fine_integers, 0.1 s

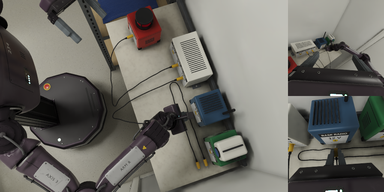R 653 -302 52, 60 3 -80, 4 -100 0, 11. L 402 -9 459, 48 -77 -42, -67 -63 39, 110. Camera 456 -347 1082, 5 17 -98, 96 -28 0
65317,-30192,5245,-29666,-574,-9802,1122,40242,-944,45877,20852,-6034,10393,11000

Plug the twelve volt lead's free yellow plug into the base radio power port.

66267,-30175,5131,-29675,-452,-9934,36,40241,-934,45873,20844,-6031,10397,11000
